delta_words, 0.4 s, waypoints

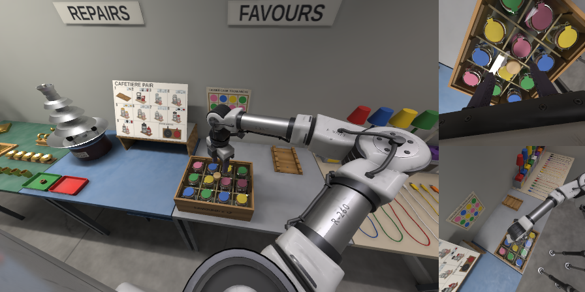R 2 460 394, 0 100 0, 60 0 -80, 60. Base. Camera 1413, 0 67 74, 100 0 0

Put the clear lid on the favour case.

R right 36 up 62 away 26 tipaway 0
